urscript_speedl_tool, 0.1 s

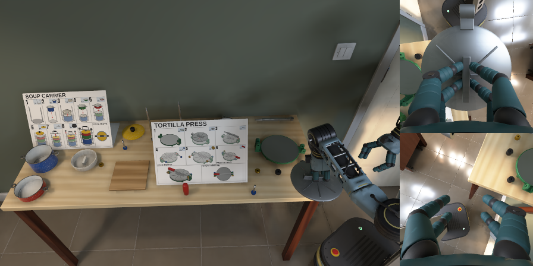R 652 897 698, -49 85 -20, -39 0 92, 56, tips 19 -36 130, 19 36 131, -19 36 131, -19 -36 131. L 415 870 618, 21 98 -2, -11 0 -99, 7, tips 19 11 130, 19 -12 131, -19 -12 130, -19 11 130. Base. Camera 1080, -3 71 70, 100 4 0

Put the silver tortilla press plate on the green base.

speedl(in_tool([-0.003, 0.000, -0.003, 0.00, 0.00, 0.00]), a=5) # right
rq_move(128) # right
set_thumb([0.000, 0.000, 0.000]) # right
set_index([0.000, 0.000, 0.000]) # right
set_middle([0.000, 0.000, 0.000]) # right
set_ring([0.000, 0.000, 0.000]) # right
speedl(in_tool([0.003, -0.003, -0.001, 0.00, 0.00, 0.00]), a=5) # left
rq_move(255) # left
set_thumb([0.000, 0.000, 0.000]) # left
set_index([0.000, 0.000, 0.000]) # left
set_middle([0.000, 0.000, 0.000]) # left
set_ring([0.000, 0.000, 0.000]) # left
set_base([-0.002, -0.094, 0.02])
